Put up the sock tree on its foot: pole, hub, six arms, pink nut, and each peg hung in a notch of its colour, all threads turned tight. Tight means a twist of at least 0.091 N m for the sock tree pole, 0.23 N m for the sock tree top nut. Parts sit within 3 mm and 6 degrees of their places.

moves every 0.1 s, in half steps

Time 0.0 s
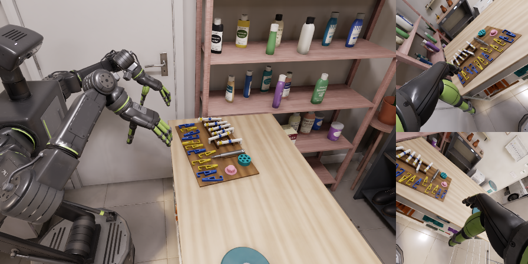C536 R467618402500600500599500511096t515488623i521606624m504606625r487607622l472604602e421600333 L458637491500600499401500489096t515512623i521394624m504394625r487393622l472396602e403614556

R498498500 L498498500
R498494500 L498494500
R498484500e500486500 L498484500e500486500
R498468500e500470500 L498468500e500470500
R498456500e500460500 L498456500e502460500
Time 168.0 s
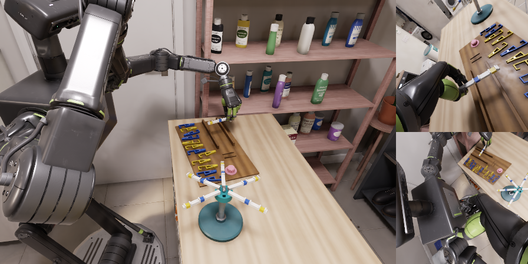C536 R441556385418556512551561561049t515515624i521579625m504579625r488580622l473582610e455561305 L542658498504600502460499592006t515464624i524444626m506443625r490460558l479460553e459602533

L482454396509500482500
L481460394508498480500r500499499l500499499
L481462394508494480500
L481464394506492480500
L481466394504490481500r499499499
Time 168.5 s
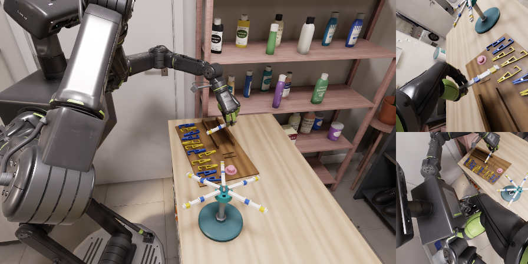C536 R441556385418556512551561561049t515515624i521579625m504579625r488580622l473582610e455561305 L538648472521597511458499591006t515464624i524444626m506443625r490458557l478458551e459600534

L481468394500486482500
L483468391497484484500
L483470393494480489500e555508457
L484472395489478494500
L486472395483474497500
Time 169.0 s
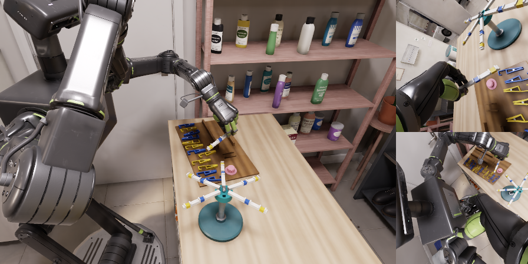C536 R441556385418556512551561561049t515515624i521579625m504579625r488580622l473582610e455561305 L534639440532594512443509582006t515464624i524444626m506443625r490458556l478458551e473602523

L486472397480472502500
L485474403479470506500
L486476409479470508500
L487480415480470510500
L490482418480470510500
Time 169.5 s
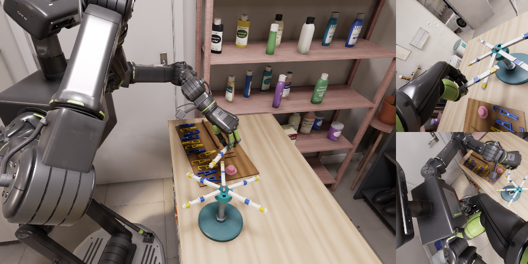C536 R441556385418556512551561561049t515515624i521579625m504579625r488580622l473582610e455561305 L530632413524597502422518560006t515464624i524444626m506443625r490458556l478458551e487607502

L489482421480470512500e533506420
L489484423482470514500e530500413
L489486421484470513500e525500410
L488490417484468513500e520500402
L487494415486466513500
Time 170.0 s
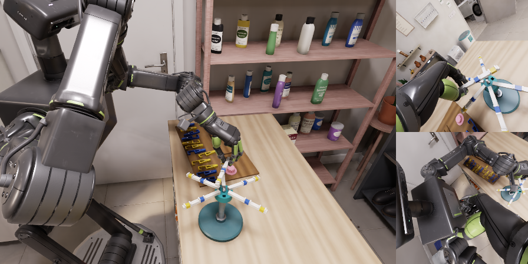C536 R441556385418556512551560561049t515515624i521579625m504579625r488580622l473582610e455561305 L527629390513599490406515532006t515464624i524444626m506443625r490458556l478458551e495608477

L487502413490466510500t504480493i498512496r500499500
L488520417491468508500
L489536433495472505500
L493540463496482501500
L495532487498492500500
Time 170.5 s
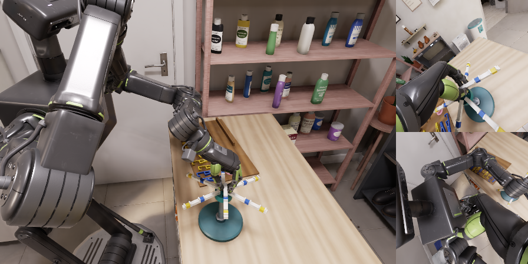C536 R441556384418556512551560561049t515515624i521579625m504579625r488580622l473582610e455561305 L524636370509599487401510505006t515465625i525444626m506443625r490457556l478458551e494611453

L498514500
hold
hold
hold
hold
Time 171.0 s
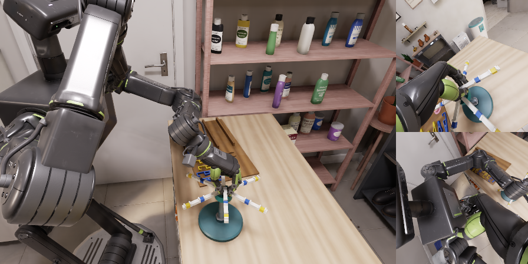C536 R441556385418556512551560561049t515515624i521579625m504579625r488580622l473582610e455561305 L524638369509599486400509504006t515465625i525444626m506443625r490457556l478458551e493613452

hold
L499498506
hold
hold
hold
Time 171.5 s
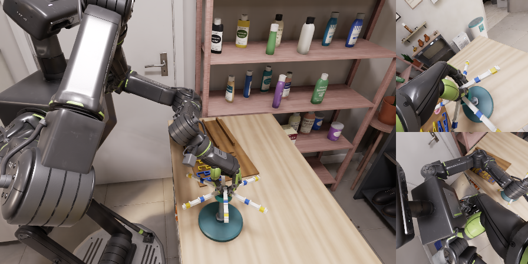C536 R441556385418556512551560561049t515515624i521579625m504579625r488580622l473582610e455561305 L524638370509599486400509504006t515465625i525444626m506443625r490457556l478458551e493613453

L497502505493498497500
L495506505487496496500
L495506505
L495504505
L496504503
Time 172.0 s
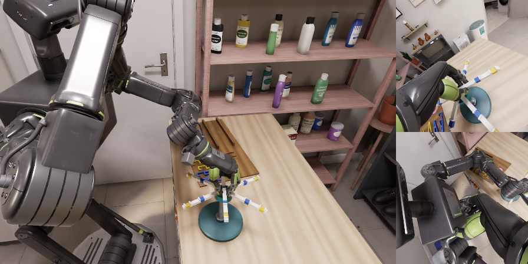C536 R441556385418556512551560561049t515515624i521579625m504579625r488580622l473582610e455561305 L524639370510598481401511502006t515465625i525444626m506443625r490457556l478458551e493616455

L496502503
L498502502500500502500
L500502502503500504500
L500500502505500505500
L500500500505500507500t503479492i496512495m500508496e502488491
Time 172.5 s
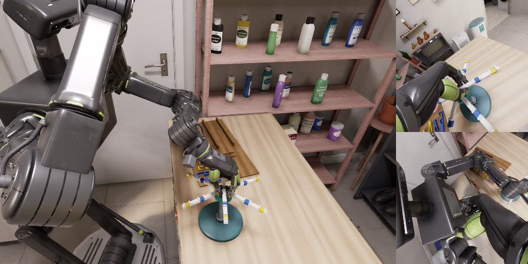C536 R441556385418556512551560561049t515515624i521579625m504579625r488580622l473582610e455561305 L524641370508598483400508502006t515465625i525444626m506443625r490457556l478458551e493615454

hold
hold
hold
hold
hold
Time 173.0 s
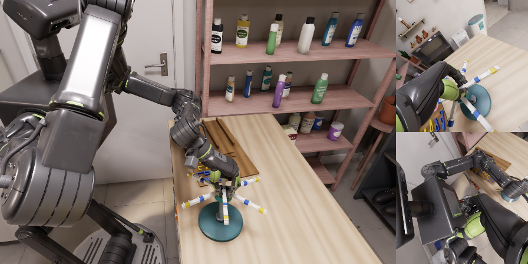C536 R441556385418556512551560561049t515515624i521579625m504579625r488580622l473582610e455561305 L524641370506599485400506502006t515464625i523444626m507443625r490457556l478458551e493614454

L500498502500502502500
L500500500505504505500
L500502498507506507500
L500502498505504505500
L500504502503502504500
